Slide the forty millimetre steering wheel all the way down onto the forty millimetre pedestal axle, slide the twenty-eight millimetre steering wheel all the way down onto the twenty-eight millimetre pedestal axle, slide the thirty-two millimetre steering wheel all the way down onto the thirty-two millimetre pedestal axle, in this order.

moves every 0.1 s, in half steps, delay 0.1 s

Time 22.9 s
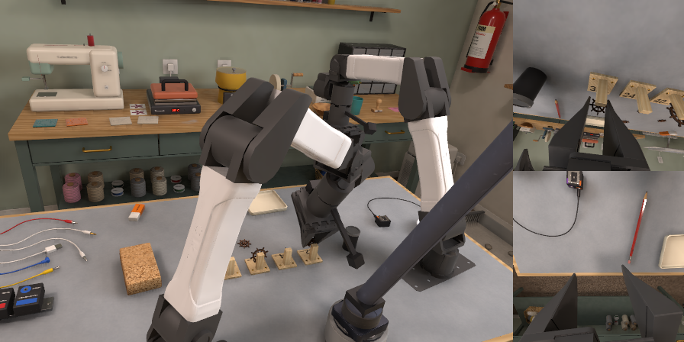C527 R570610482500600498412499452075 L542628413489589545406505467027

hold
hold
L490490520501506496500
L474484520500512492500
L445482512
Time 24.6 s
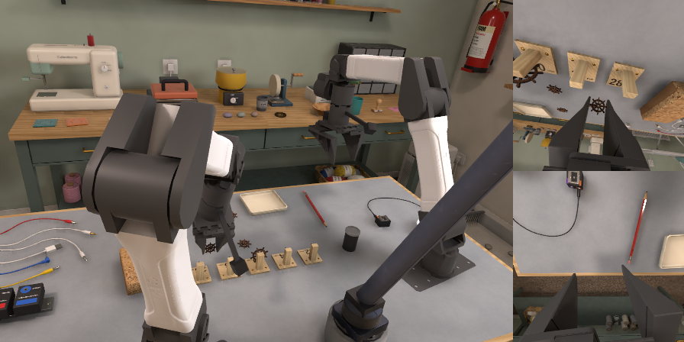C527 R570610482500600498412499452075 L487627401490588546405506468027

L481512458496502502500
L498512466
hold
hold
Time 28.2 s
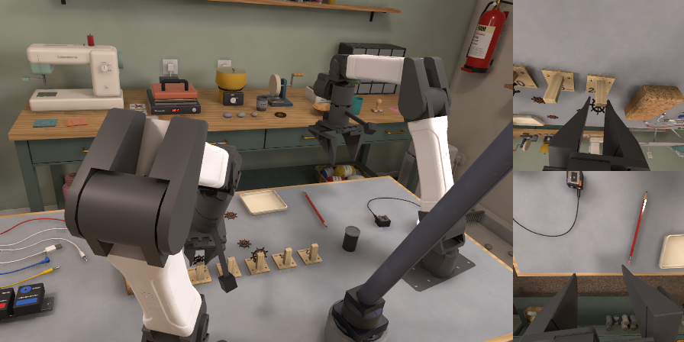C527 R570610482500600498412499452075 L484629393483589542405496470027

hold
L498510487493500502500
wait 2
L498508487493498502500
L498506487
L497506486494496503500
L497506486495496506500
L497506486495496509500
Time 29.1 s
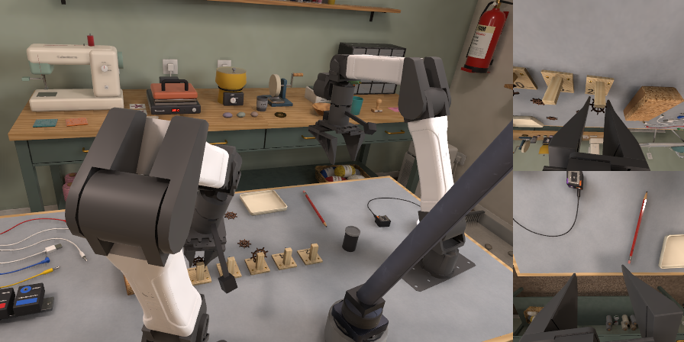C527 R570610482500600498412499452075 L484630392483589542405496470027

L498504485
L499504477496498507500
L500504473497498506500
L501506469
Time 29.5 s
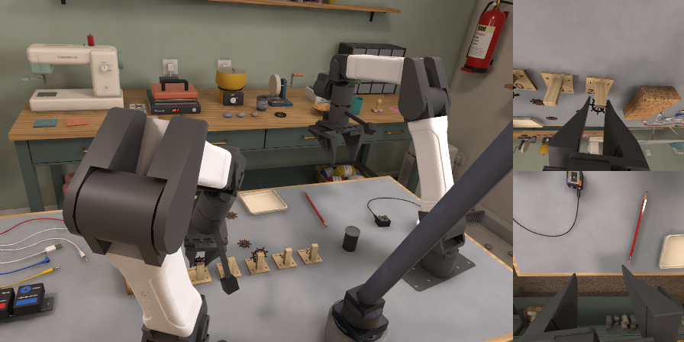C527 R570610482500600498412499452075 L484630392481589542405494470027

L501508466
L499508472
hold
L496508480496498502500
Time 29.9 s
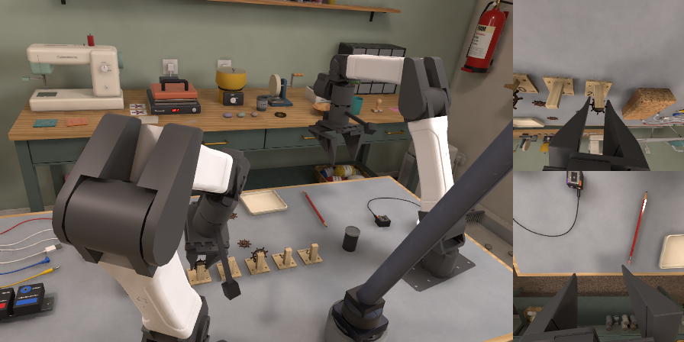C527 R570610482500600498412499452075 L485629390480588543405493470027

hold
hold
R477500493505488510497 L496508480494500500514
R454502482511476521494 L496504480
R427506461516462530500 L499484480493500502500
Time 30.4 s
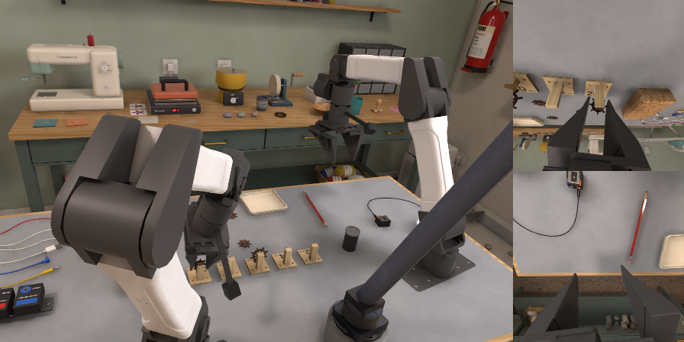C527 R570610481500600498413499451069 L485629390480588543405493469039

R403504441522448539500 L499458483492502503500
R382500427526438546500 L499428486490506502500
R375502421526432548495 L493404493487512499500
R373506416525430550500 L459412492477516495500
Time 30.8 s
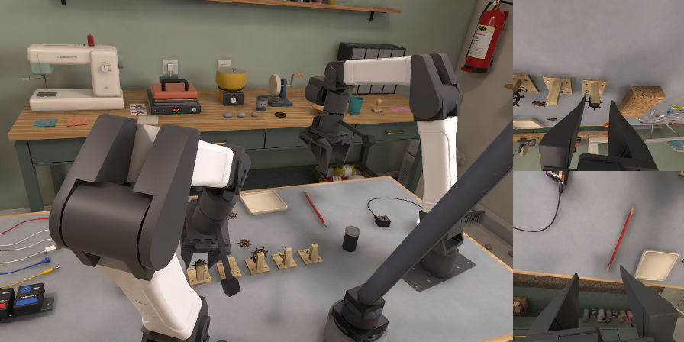C527 R559613471487599502426492433064 L485625388479589540405491470041

R373508414524430551497 L420438481460516493500
R372508412522428553500 L383468468446514488500
R370504408522428553497 L368486461441514481500
R368500407521428554500 L367488462449514470500
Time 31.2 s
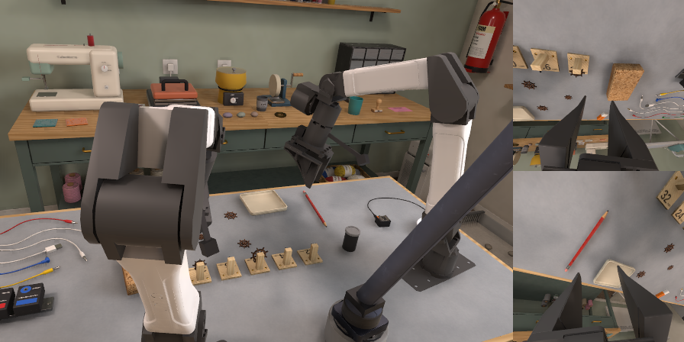C527 R543616456468595502455486412058 L471615390480594528405489470041

R368500404521426554500 L367482468460512464500
R371510401518426552500 L374480474473508462500
R374518401515426552495 L389484479481506464500
R380520401514426550500 L414490484487504469500
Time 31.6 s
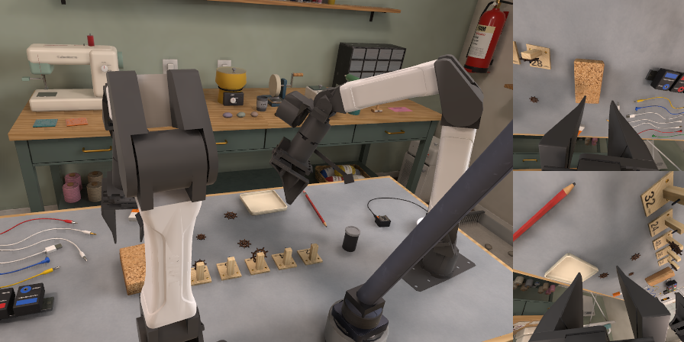C527 R527618440450586494490487401053 L448613387493599509406496467041

R384520399511428550500 L440492488492502476500
R391520403511432548500 L467494494
R402526408509438541500 L489496498498504490500
R427534428507452531500
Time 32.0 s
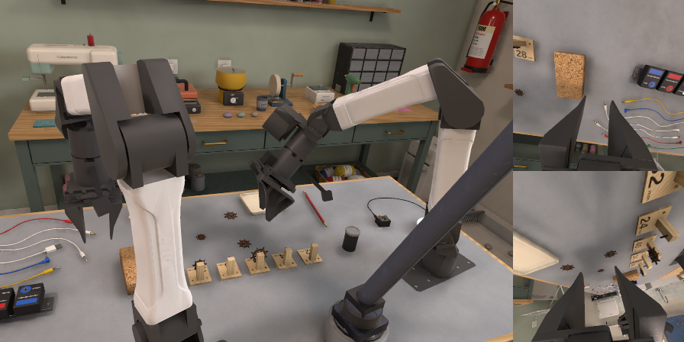C527 R512621426438575479524493403053 L438612385502600505406503465041

R452540448505466521500 L503498500
R477542468502480510500 L501498501
R494538483
R498528490
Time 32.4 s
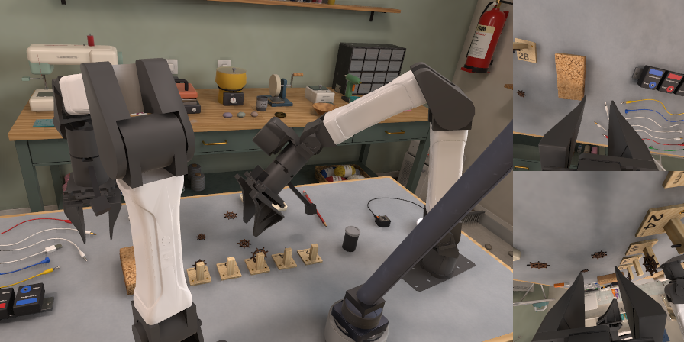C527 R506626418435570471539498408053 L438612385503600505406504466041

R500520492
hold
hold
R488516492499502504495
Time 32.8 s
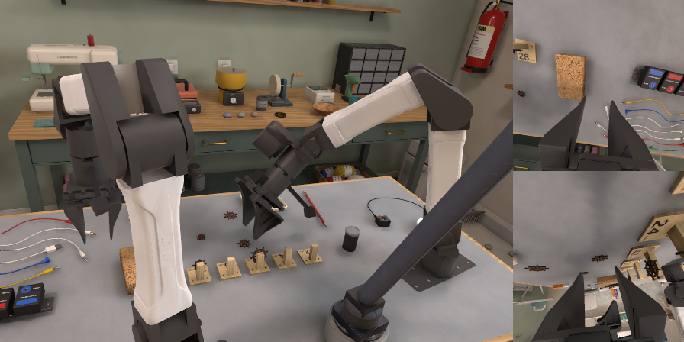C527 R505627418435570471540499408053 L438612385503600505406505466041

R478520491500510508491
R474530484499512510500
R477538481498512509497
R485544484499508504500
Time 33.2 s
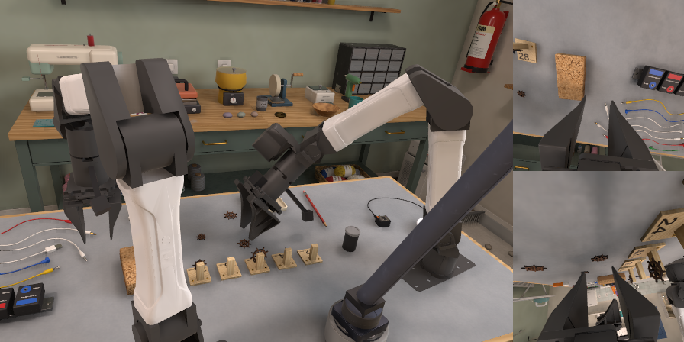C527 R503628417432568472538501407041 L438612385503600505406505466041

R492542490499506501500
R498536496500504500500
R501532496
R501526496500502497500
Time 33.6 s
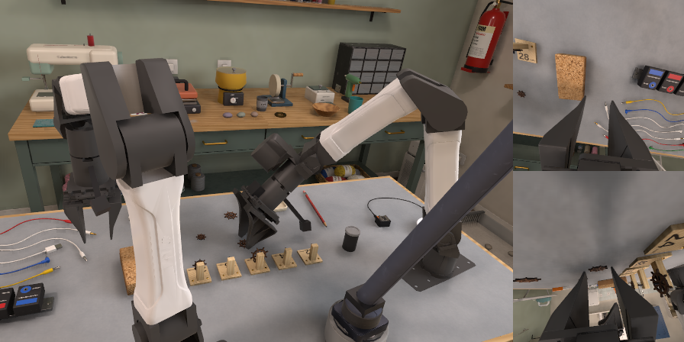C527 R503632415431567473536500407041 L438612385503600505406505466041

R501524496500502497482
hold
hold
hold
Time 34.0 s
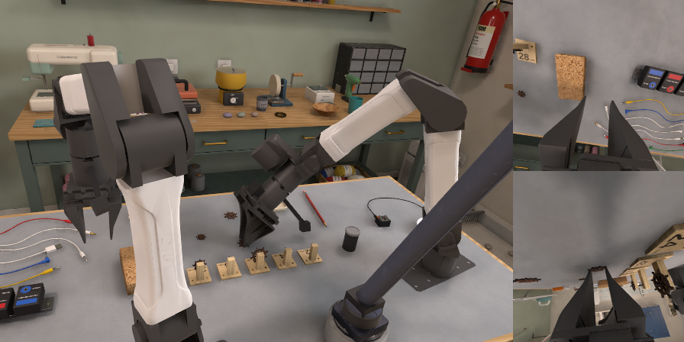C527 R502632415430566473536500407023 L438612385503600505406505466041

R504524496500502497497
hold
R507520495500500494497
R507494495500500494500
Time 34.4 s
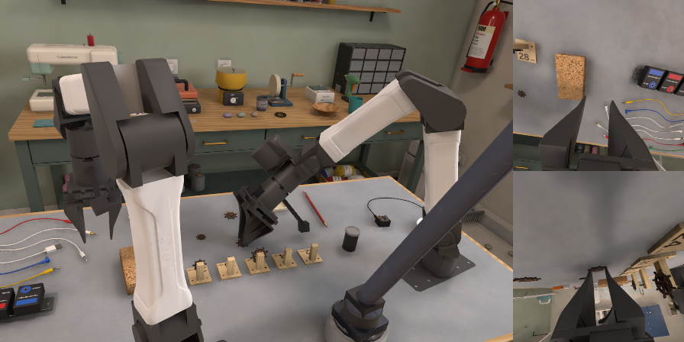C527 R502632415429566474536501407022 L438612385503600505406505466041

R506466497501500496500
R501450496501500499500
R496440496501500501500
R491440498
hold
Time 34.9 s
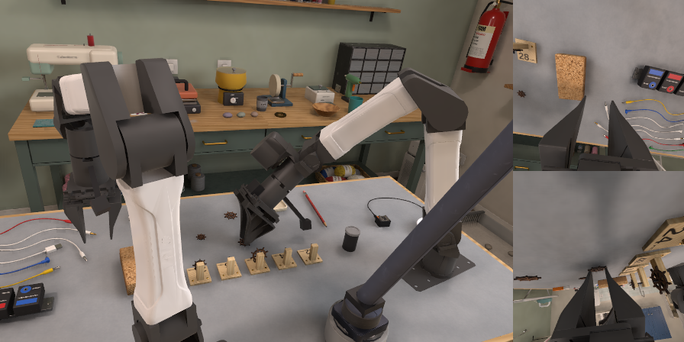C527 R502630415431567473536500407022 L438612385503600505406505466041

hold
hold
R509474502495510493500
R517466508489518485500
